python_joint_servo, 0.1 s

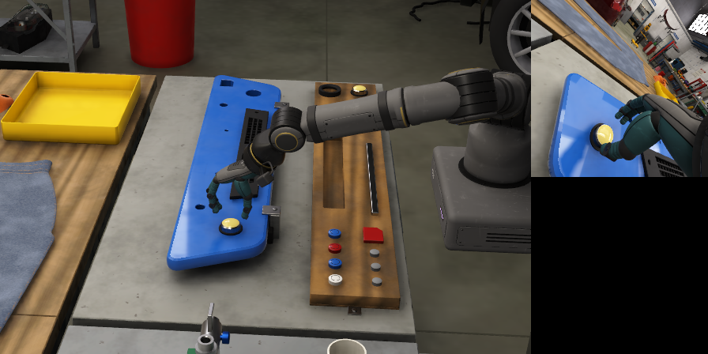R joints -68 65 -68 85 49 36 21, 584 181 74, 0 0 -100, 94 -35 0, 45, tips 12 10 104, 18 68 105, 3 68 106. Torso joints 527. Base. Camera 453 1587 969, 4 -86 -50, -100 -6 2
arm.servo_j([-1.194, 1.131, -1.180, 1.489, 0.850, 0.633, 0.366])
arm.gripper.move(0.045)
arm.move_thumb(0.012, 0.010, 0.104)
arm.move_index(0.018, 0.068, 0.105)
arm.move_middle(0.003, 0.068, 0.106)
torso.move(0.527)
base.move(0.000, 0.000, 0.000)

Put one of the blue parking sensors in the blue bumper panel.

arm.servo_j([-1.194, 1.131, -1.181, 1.489, 0.850, 0.634, 0.367])
arm.gripper.move(0.046)
arm.move_thumb(0.012, 0.009, 0.105)
arm.move_index(0.017, 0.070, 0.106)
arm.move_middle(0.004, 0.066, 0.105)
